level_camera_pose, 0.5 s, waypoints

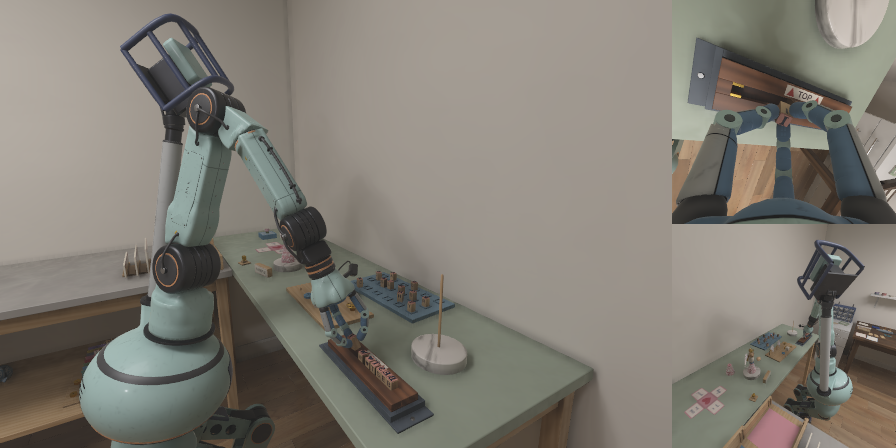R 25 388 648, 38 92 -10, 33 -24 -91, 15, tips 0 -15 145, 15 8 146, -14 7 146. Base. Camera 458, 0 22 98, 100 2 0
R506597412538592490533476409015t500500500i500500500m500500500 B500500500

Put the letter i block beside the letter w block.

R507598412540591489530476408001t500503499i493498497m506498497
